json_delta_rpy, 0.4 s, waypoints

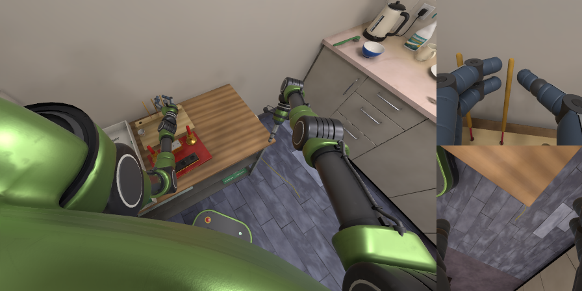R 664 -77 169, 0 0 -100, 100 0 0, 126, tips 0 -75 146, 12 74 147, -12 74 147. L 637 594 175, 56 83 -2, 83 -56 -3, 16, tips 0 17 145, 12 -16 146, -12 -16 146. Base. Camera 96 25 911, 44 17 -88, 35 -94 0

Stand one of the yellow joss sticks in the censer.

{"right": {"position": {"x": 0.0, "y": 0.0, "z": -0.1}}, "left": {"position": {"x": 0.2, "y": 0.1, "z": -0.2}, "grip": 0.05, "thumb": {"thumb_x": 0.0, "thumb_y": -5.4, "thumb_z": 0.0}, "index": {"index_x": 0.0, "index_y": 5.0, "index_z": 0.0}, "middle": {"middle_x": 0.0, "middle_y": 5.0, "middle_z": 0.0}}, "base": {"forward": -0.1, "left": -0.1, "turn_left": 0.0}}
